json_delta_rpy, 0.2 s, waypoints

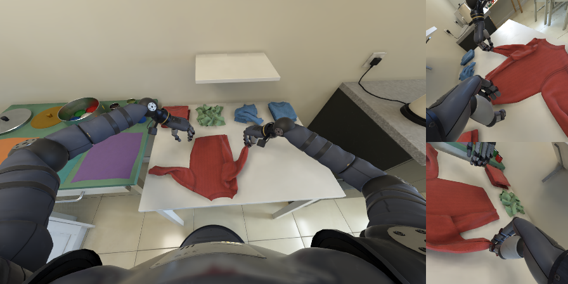R 533 -211 84, 0 0 -100, 78 63 0, 0, tips 18 39 126, 21 55 127, 4 52 126, -13 47 121, -27 49 110. L 563 107 114, 0 0 -100, -7 100 0, 31, tips 15 -24 124, 21 -70 125, 4 -70 125, -12 -70 122, -28 -72 109. Base. Camera 124 -5 662, 60 -4 -80, -7 -100 0

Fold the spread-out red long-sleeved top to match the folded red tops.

{"right": {"position": {"x": 13.2, "y": 14.1, "z": -0.8}, "rotation": {"roll": 0.0, "pitch": -0.4, "yaw": 5.7}, "thumb": {"thumb_x": 2.7, "thumb_y": 41.7, "thumb_z": -22.6}, "index": {"index_x": -2.2, "index_y": -25.2, "index_z": -11.5}, "middle": {"middle_x": 0.7, "middle_y": -11.4, "middle_z": -6.0}, "ring": {"ring_x": 0.0, "ring_y": 0.7, "ring_z": -0.1}, "little": {"little_x": 0.1, "little_y": 0.0, "little_z": 0.0}}, "left": {"position": {"x": -0.1, "y": 0.0, "z": 0.0}, "thumb": {"thumb_x": 0.2, "thumb_y": -0.2, "thumb_z": 0.0}, "index": {"index_x": 0.0, "index_y": -0.1, "index_z": 0.0}, "middle": {"middle_x": 0.0, "middle_y": -0.1, "middle_z": 0.0}, "ring": {"ring_x": 0.0, "ring_y": -0.1, "ring_z": 0.0}, "little": {"little_x": 0.0, "little_y": -0.2, "little_z": 0.0}}}
